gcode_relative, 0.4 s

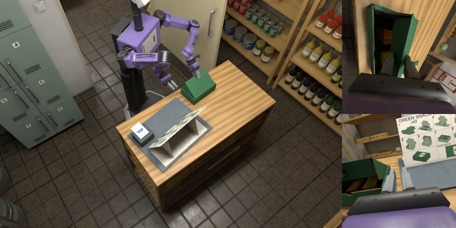R 407 -136 978, 92 -38 -8, -38 -92 0, 19. L 521 23 1004, 53 -21 -82, 77 -31 57, 30. Base. Camera 980 -1236 2583, -26 46 -85, 89 46 -2

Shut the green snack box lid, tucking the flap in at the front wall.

T2 G91 G1 X-9.9 Y3.5 Z-20.5 A-3.6 B-9.4 C0.2 S29.5
